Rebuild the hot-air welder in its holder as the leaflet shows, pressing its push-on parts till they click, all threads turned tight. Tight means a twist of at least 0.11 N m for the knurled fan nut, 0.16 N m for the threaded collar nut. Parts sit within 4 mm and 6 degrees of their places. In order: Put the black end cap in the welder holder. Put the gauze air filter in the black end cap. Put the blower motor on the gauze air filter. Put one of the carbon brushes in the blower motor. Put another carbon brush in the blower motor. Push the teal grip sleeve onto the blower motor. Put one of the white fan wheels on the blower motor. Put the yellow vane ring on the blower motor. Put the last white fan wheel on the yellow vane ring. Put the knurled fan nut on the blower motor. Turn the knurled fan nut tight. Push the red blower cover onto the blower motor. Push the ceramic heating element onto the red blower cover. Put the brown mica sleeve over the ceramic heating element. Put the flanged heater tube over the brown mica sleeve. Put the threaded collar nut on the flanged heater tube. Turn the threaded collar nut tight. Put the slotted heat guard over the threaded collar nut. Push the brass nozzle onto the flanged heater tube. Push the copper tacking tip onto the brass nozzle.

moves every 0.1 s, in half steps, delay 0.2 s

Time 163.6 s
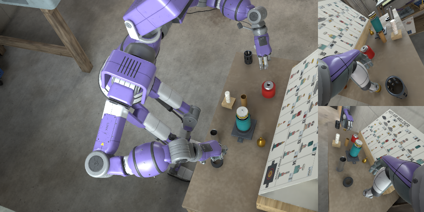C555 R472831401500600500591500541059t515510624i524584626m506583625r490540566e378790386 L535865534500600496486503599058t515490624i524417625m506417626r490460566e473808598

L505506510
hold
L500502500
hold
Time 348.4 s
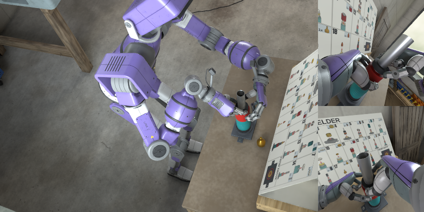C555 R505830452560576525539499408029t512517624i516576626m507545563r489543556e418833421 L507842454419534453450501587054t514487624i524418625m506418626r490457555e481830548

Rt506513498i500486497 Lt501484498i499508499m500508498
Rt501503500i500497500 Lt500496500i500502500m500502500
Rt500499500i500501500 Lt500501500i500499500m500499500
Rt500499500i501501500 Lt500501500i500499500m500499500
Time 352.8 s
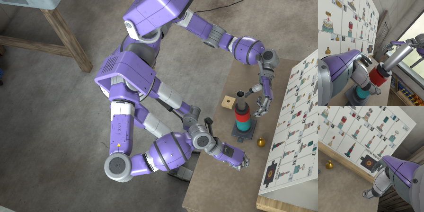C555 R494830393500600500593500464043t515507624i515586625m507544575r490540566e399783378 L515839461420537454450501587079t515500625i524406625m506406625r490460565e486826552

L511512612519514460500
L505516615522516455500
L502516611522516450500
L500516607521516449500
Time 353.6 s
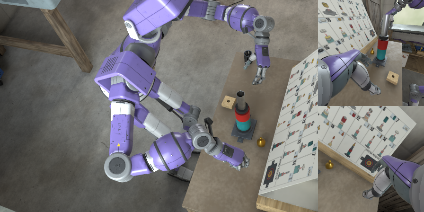C555 R494830393500600500593500464043t515507624i515586625m507544575r490540566e399783378 L520847508457589484469502595079t515500625i524406625m506406625r490460565e479814589

L498522610512514455500
L499520594508512465500
L499516580505508474500
L499512557503504485500
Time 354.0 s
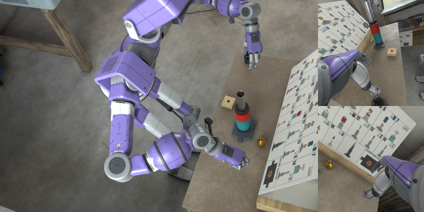C555 R494830393500600500593500464043t515507624i515586625m507544575r490540566e399783378 L521851532489599496480502598079t515500625i524406625m506406625r490460565e466803606

L500508538504502491500
L500504522503502495500
L501502510
hold
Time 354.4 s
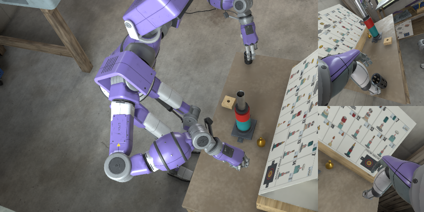C555 R493830393500600500593500464043t515507624i515586625m507544575r490540566e399783378 L521854543500600498484502599079t515500625i524406625m506406625r490460565e460799610

hold
hold
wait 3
L499512502t500496500i500506500m500505500
L497524501
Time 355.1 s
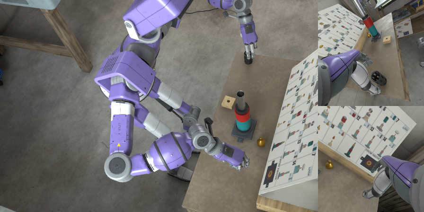C555 R494830393500600500593500464043t515507624i515586625m507544575r490540566e399783378 L521854544500600498484502599079t515500625i524406625m506406625r490460565e460799610

L498532499t500496500i500506500m500505500
L500532500t500496500i500506500m500505500
L500524500t500496500i500506500m500505500
L500514500t500496500i500506500m500505500
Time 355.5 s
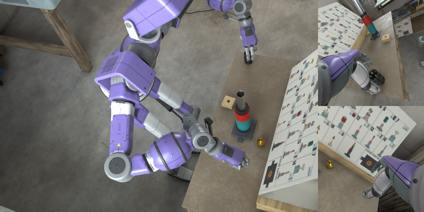C555 R494830393500600500593500464043t515507624i515586625m507544575r490540566e399783378 L521860544500600498484502599068t515496625i524413625m506412625r490460565e459802608

Lt500496500i500505500m500505500
Lt500496500i500505500m500505500
Lt500496500i500505500m500505500
Lt500496500i500505500m500505500
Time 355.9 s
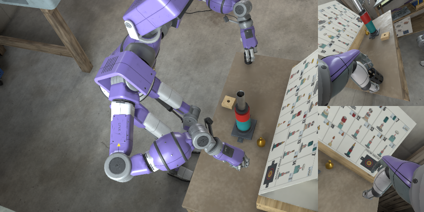C555 R494830393500600500593500464043t515507624i515586625m507544575r490540566e399783378 L521862544500600498484502599057t515491625i524420625m506419626r490460565e459803608

Lt500496500i500505500m500505500
Lt500496500i500505500m500505500
Lt500495500i500505500m500505500
Lt500495500i500504500m500505500
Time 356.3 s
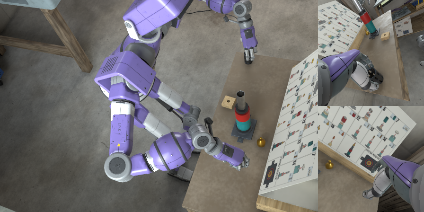C555 R494830393500600500593500464043t515507624i515586625m507544575r490540566e399783378 L521862544500600498484502599046t515487625i524427625m506425626r490460565e459803608

Lt500495500i500505500m500505500
Lt499495500i500505500m500505500
Lt499495500i500505500m500505500
Lt499500500i499500500m500503500
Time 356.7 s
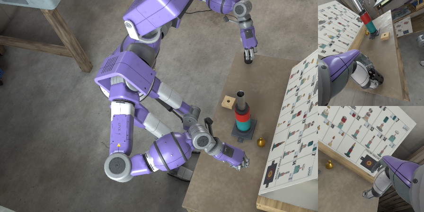C555 R494830393500600500593500464043t515507624i515586625m507544575r490540566e399783378 L521862544500600498484502599035t515481625i524432625m506430626r490460565e459803608

Lt501490498i499504499m500504498
Lt502480495i498508497m500508496r500500497
Lt503472492i499512496m500512495
Lt502474493
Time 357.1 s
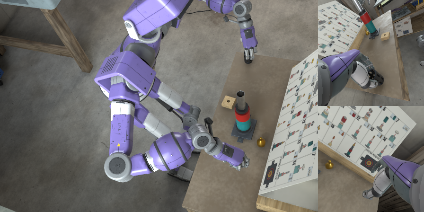C555 R494830393500600500593500464043t515507624i515586625m507544575r490540566e399783378 L521862544500600498484502599033t515480624i524433625m506432625r490460565e459803608

Li499514496m500513495r500500497
hold
L501496498r500500497
L500482496
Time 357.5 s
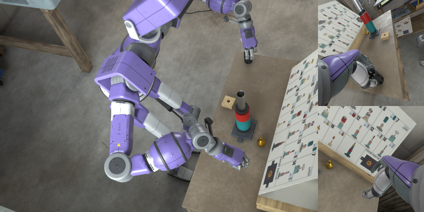C555 R494830393500600500593500464043t515507624i515586625m507544575r490540566e399783378 L521862544500600498484502599031t515479624i525434625m507432625r490460561e459803608

L499464487t503474493i497512497r500499497
L494444465
L490430441
L487422425t504474493r500499498
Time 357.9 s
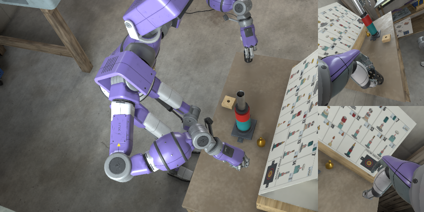C555 R494830393500600500593500464043t515507624i515586625m507544575r490540566e399783378 L521854540501600498484502599031t515479624i524433625m507432625r490459558e461800609

L486418415497500501500
L485414409e557514467
L484418411e565524451
L484416407e576528437
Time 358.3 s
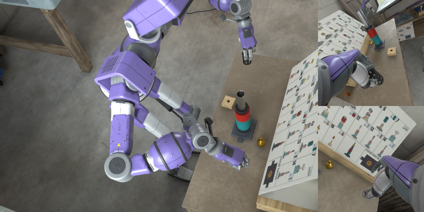C555 R494830393500600500593500464043t515507624i515586625m507544575r490540566e399783378 L517837522500600498484502599031t516479624i524433625m507432625r490458556e471800605

L484416407e583526423
L486418408
L485418405
L483418404
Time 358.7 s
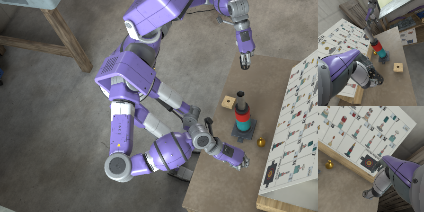C555 R494830393500600500593500464043t515507624i515586625m507544575r490540566e399783378 L514819502500600498484502599031t516479624i524433625m507432625r490458556e489805589

L485418405
L485420405
L483420401
L483424401
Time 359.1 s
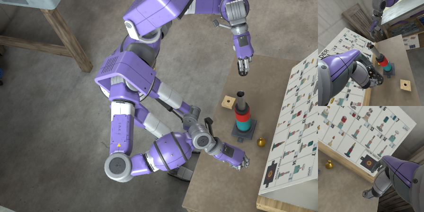C555 R494830393500600500593500464043t515507624i515586625m507544575r490540566e399783378 L510802482500600498484502599031t516479624i524433625m507432625r490458556e506802563

L483430404e540430400
L484444414e529434419
L488456423
L490480441
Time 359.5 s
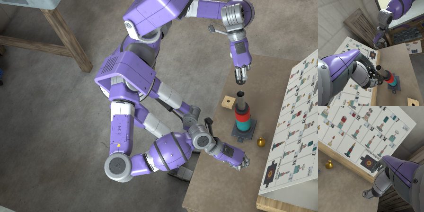C555 R494830393500600500593500464043t515507624i515586625m507544575r490540566e399783378 L507787461500600498484502599031t516479624i524433625m507432625r490458556e516788540

L493498462
L497508482
L499508494
hold
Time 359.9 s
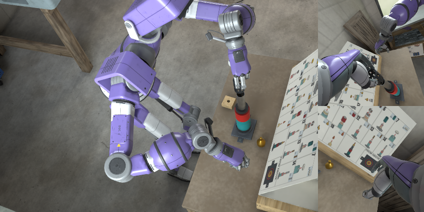C555 R494830393500600500593500464043t515507624i515586625m507544575r490540566e399783378 L505785452500600498484502599031t516479624i524433625m507432625r490458556e516786532

Lt501474493r500499500
hold
hold
hold
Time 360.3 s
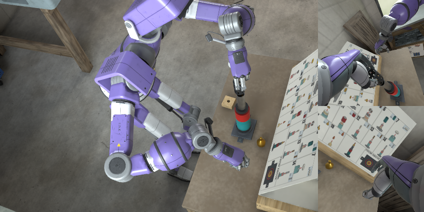C555 R494830393500600500593500464043t515507624i515586625m507544575r490540566e399783378 L505786452500600497484503599031t515479624i524433625m507432625r490457556e516786532

hold
hold
L504514500501500503500
L506528502502500504500
L504530500
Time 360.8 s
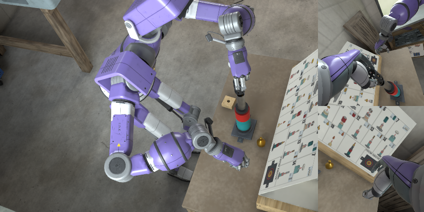C555 R493830393500600500593500464043t515507624i515586625m507544575r490540566e399783378 L505787452500600497484502599031t515479624i524433625m507432625r490457556e515787533

L500522500
L500516500
L500512500
hold
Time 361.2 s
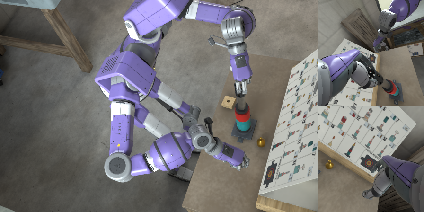C555 R494830393500600500593500464043t515507624i515586625m507544575r490540566e399783378 L506792452499600498484501599031t515479624i524433625m507432625r490457556e514790534

L500502500
hold
hold
L500518500
L500538500
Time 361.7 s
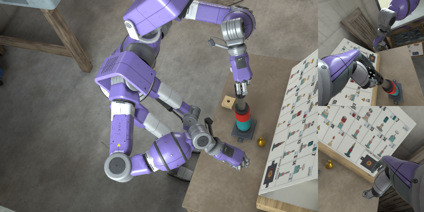C555 R494830393500600500593500464043t515507624i515586625m507544575r490540566e399783378 L506793452499600498484501599031t515479624i524433625m507432625r490457556e514791535

L500556500
L500566500
L500570500t503474493m499513496
L500562500
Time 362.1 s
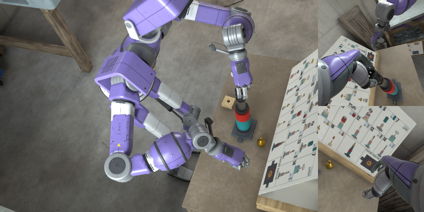C555 R494830393500600500593500464043t515507624i515586625m507544575r490540566e399783378 L506805452498600498484501599031t515479624i524433625m507432625r490457556e511798538

L499548502
L499530502
L500512500
hold
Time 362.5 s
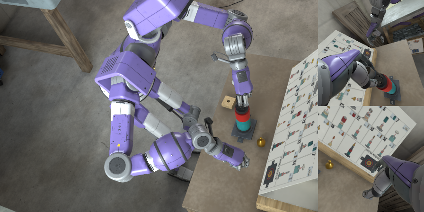C555 R494830393500600500593500464043t515507624i515586625m507544575r490540566e399783378 L506815452499600498484501599031t515479624i524433625m506432626r490457556e508804542

hold
Lt501487497i499507498m500506498
Lt499500500i500501500m500501500
Lt500501500i500499500m500499500
Lt500501500i500498500m500498500
Lt500501500i500497500m500497500
L500498500t500502500i500497500m500497500
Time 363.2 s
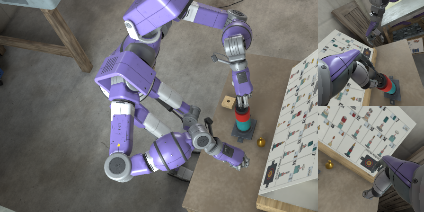C555 R494830393500600500593500464043t515507624i515586625m507544575r490540566e399783378 L506815452499600498484501599036t515482624i524431625m506431626r490457556e508804542

L500486500t500507500i500490500m500491500r500502504
L503472499t500511500i500486500m500486500r500501505
L513476501500504500500t500512500i500485500m500485500r500501505
L527492506500508500500t500507500i500490500r500501505
L547520509501514498500r500501505
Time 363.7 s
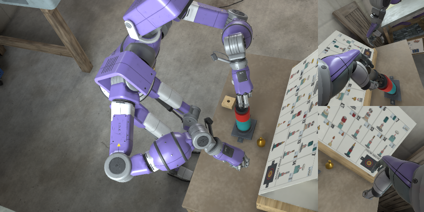C555 R494830393500600500593500464043t515507624i515586625m507544575r490540566e399783378 L506812452499600498484502599056t515490625i524420626m506419626r490458560e510801541

L562548511500522496500r500501504
L570572509499532494500
L570586502497540493500
L550596482498542492500
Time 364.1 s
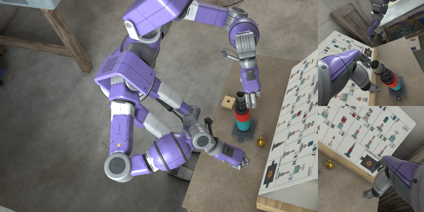C555 R494830393500600500593500464043t515507624i515586625m507544575r490540566e399783378 L517818454500600499498501600068t515495625i524413626m506412626r490459565e509802545

L525598461498542492500
L500592445497542491500
L479586437497540491500
L472570439497532493500
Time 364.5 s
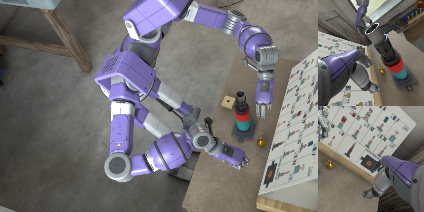C555 R494830393500600500593500464043t515507624i515586625m507544575r490540566e399783378 L526839449504600497529502596068t515495625i524412626m506412626r490460566e507806537

L473554449496522495500
L481538464498514496500
L487526475499508497500
L495512485
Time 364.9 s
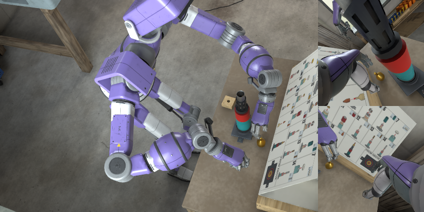C555 R494830393500600500593500464043t515507624i515586625m507544575r490540566e399783378 L521853436507600493549503587068t515495625i524412626m506412626r490460566e503809525

L497508493498502499500
hold
L500500500500500500500
hold
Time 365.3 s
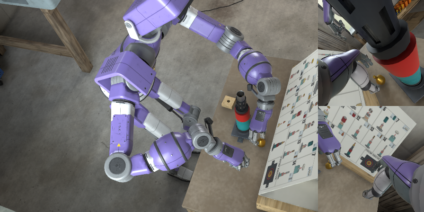C555 R494830393500600500593500464043t515507624i515586625m507544575r490540566e399783378 L520856434508599492552503586068t515495625i524412626m506412626r490460566e502809523

hold
L500500500
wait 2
L501514498t500495500i500504500m500505500
L504530498
L504544498i500504500m500505500
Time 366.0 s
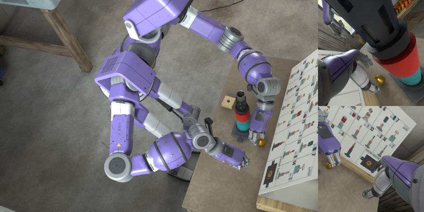C555 R494830393500600500593500464043t515507624i515586625m507544575r490540566e399783378 L520856434508599492552503586067t515495625i524413626m506412626r490460566e502809523

L504552498t500496500i500505500m500505500
L502552497t500496500i500505500m500505500
L503542495t500496500i500505500m500506500
L502530497t500496500i500505500m500506500
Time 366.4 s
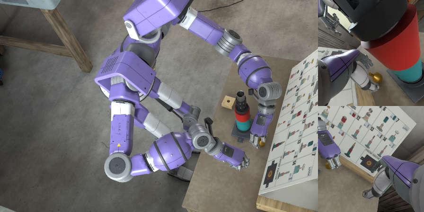C555 R494830393500600500593500464043t515507624i515586625m507544575r490540566e399783378 L521866433507599493552503586055t515489625i524418626m506419626r490460566e499811520

L503518499t500496500i500505500m500506500
Lt500496500i500506500m500506500
Lt500496500i500506500m500506500
Lt500496500i500506500m500506500
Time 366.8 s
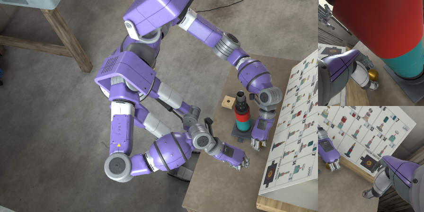C555 R494830393500600500593500464043t515507624i515586625m507544575r490540566e399783378 L521872433508599492552503586044t515484625i524425626m506426626r490460566e497812518

Lt500495500i500506500m500506500
Lt500495500i500506500m500506500
Lt500495500i500506500
Lt499500500i500504500m500501499
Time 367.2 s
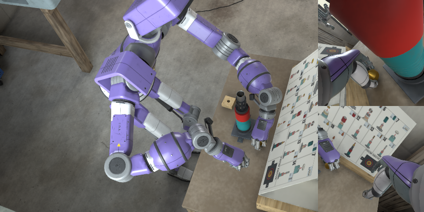C555 R494830393500600500593500464043t515507624i515586625m507544575r490540566e399783378 L521872432508599492552503586032t515480625i524432626m506433626r490460566e497812518

Lt500491499i499504499m500505498
Lt501483496i499507497m500508496r500500497
Lt502479495i498507497m500509496
Lt502484496i499506498m500508497
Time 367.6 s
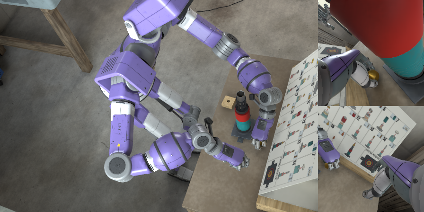C555 R494830393500600500593500464043t515507624i515586625m507544575r490540566e399783378 L521872433508599492552503586030t515480625i524435626m506435626r490460566e497812518

Lr500500497
L498500499
Lr500500497
hold
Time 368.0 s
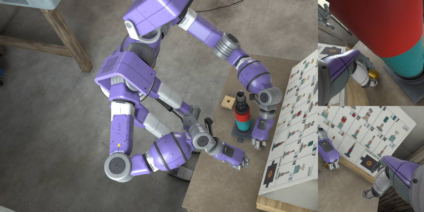C555 R494830393500600500593500464043t515507624i515586625m507544575r490540566e399783378 L521872433508599492552503586029t516478624i524434625m506435625r490459562e497812518

Lr500499497
hold
hold
Lr500499498
hold
